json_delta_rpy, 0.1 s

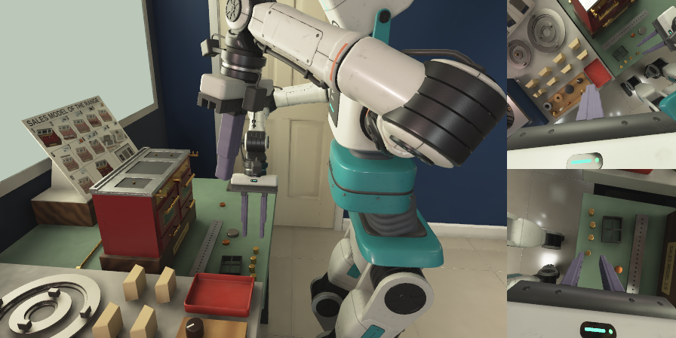R 348 67 60, 0 31 -95, 100 -1 0, 38. L 364 340 364, 20 0 -98, -49 -86 -10, 0. Base. Camera 249 871 592, 11 -92 -38, -99 -12 -1

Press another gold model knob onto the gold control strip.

{"right": {"position": {"x": -3.2, "y": 2.6, "z": -9.0}, "rotation": {"roll": 0.0, "pitch": 0.0, "yaw": 0.3}}}
